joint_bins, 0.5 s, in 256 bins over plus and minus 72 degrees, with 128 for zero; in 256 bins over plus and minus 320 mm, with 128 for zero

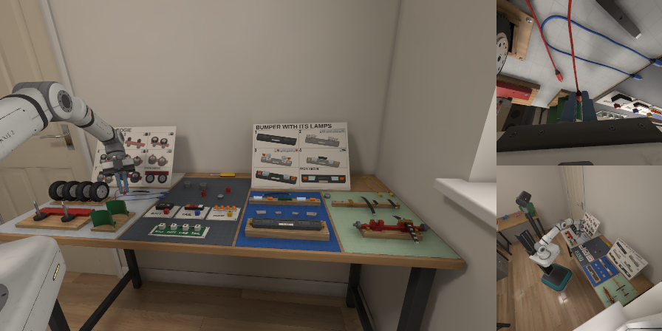R joints -72 66 56 -11 90 163, 292 555 63, 2 -55 -83, 100 4 0, 9. Torso joints 519. Base. Camera 366 -408 425, 42 85 -32, 89 -46 -4

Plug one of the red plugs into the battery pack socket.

126 90 159 128 120 132 0 128 128 128 128
